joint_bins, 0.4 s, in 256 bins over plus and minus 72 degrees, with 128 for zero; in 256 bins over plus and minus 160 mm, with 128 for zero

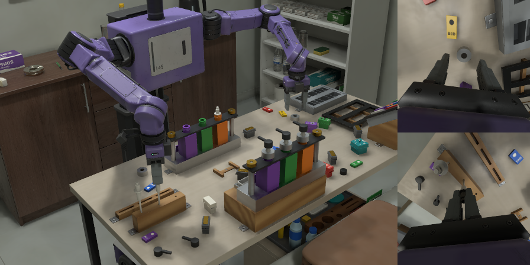R joints 128 44 28 76 -31 -81 -23, 572 -408 148, 0 0 -100, -83 56 0, 12. L joints 83 82 84 114 -68 -94 28, 430 376 62, 0 0 -100, 55 84 0, 58. Torso joints 736. Base. Camera 1576 -1066 926, -68 56 -47, 65 76 -5

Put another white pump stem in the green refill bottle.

136 127 127 127 135 117 131 0 128 128 128 128 128 128 128 156 128 128 128 128
